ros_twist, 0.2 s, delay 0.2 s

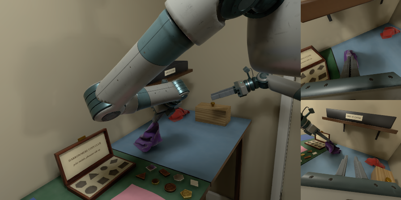R 575 -213 234, 66 67 -34, 71 -70 0, 25. L 616 131 179, 71 5 -70, 8 -100 0, 2. Base. Camera -258 605 589, 85 -44 -30, -48 -87 -8

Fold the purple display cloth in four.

right_twist: {linear: {x: 0.000, y: 0.000, z: 0.000}, angular: {x: 0.00, y: 0.00, z: 0.00}}
right_gripper: {position: 0.025}
left_twist: {linear: {x: -0.029, y: -0.100, z: 0.131}, angular: {x: -0.01, y: -0.03, z: -0.25}}
left_gripper: {position: 0.000}
cmd_vel: {linear: {x: 0.000, y: 0.000}, angular: {z: 0.00}}
